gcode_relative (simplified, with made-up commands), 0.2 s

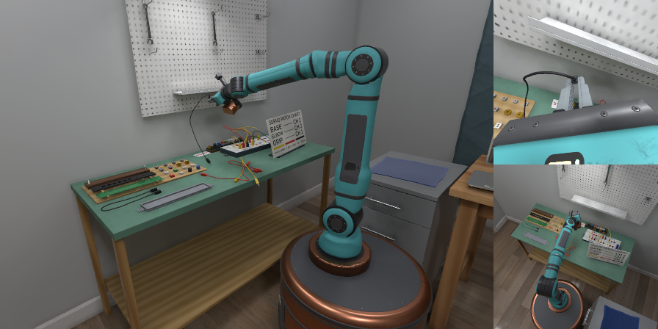R 779 99 1071, 95 0 -32, 17 -86 49, 10. Base. Camera -418 1000 1252, 68 -65 -34, -70 -72 -2

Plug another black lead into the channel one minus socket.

G91 G1 X2.0 Y-11.7 Z-17.2 A5.3 B3.3 C-5.0 S6.9
